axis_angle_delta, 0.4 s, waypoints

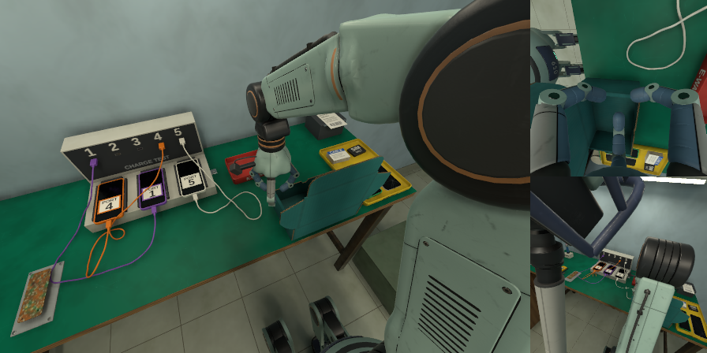R 378 24 100, -16 0 -99, 86 -49 -14, 38, tips 0 -27 132, 23 13 133, -23 14 133. Base. Camera 65 180 558, 62 -26 -74, -39 -92 0

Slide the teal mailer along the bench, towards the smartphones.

position: -0.6 -1.3 -0.6; rotation: -0.99 0.15 -0.05 0.4; thumb: 0.0 0.0 0.1; index: 0.0 0.0 0.0; middle: 0.0 0.0 0.0
base: 0.0 0.0 0.0
